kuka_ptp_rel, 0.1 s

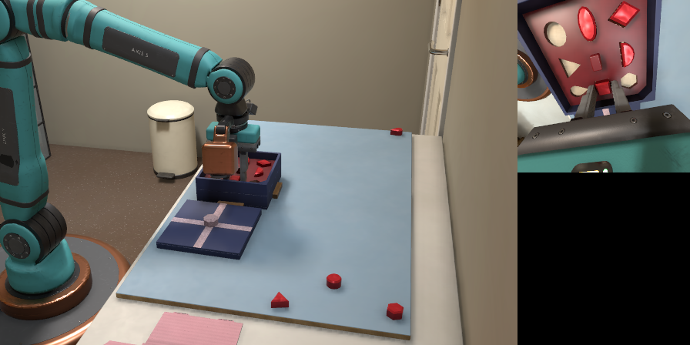R joints -4 0 107 0 73 86, 648 44 72, 0 0 -100, 99 14 0, 29. Base. Camera 1129 -1039 695, -32 83 -46, 93 36 -1

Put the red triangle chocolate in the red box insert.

PTP_REL {A1 0.00, A2 -0.10, A3 -0.43, A4 0.00, A5 0.53, A6 0.00}
GRIP(37.7)
